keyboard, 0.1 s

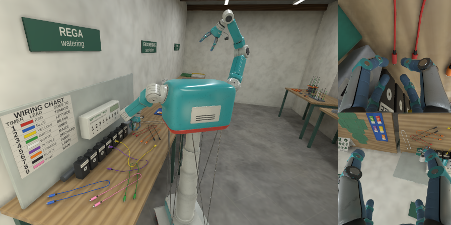R 290 -40 1369, -43 77 46, -84 -15 -53, 126, tips 0 -73 123, 72 0 123, 0 72 123, -72 0 123. L -289 718 1384, -18 97 -15, 97 20 12, 34, tips 0 24 123, 24 0 123, 0 -23 123, -24 0 123. Base. Camera 777, 2 36 93, 100 -5 0

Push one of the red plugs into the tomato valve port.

L> f8 w1 x9 thumb 0 -3 0 index -2 0 0 middle 0 3 0 ring 2 0 0
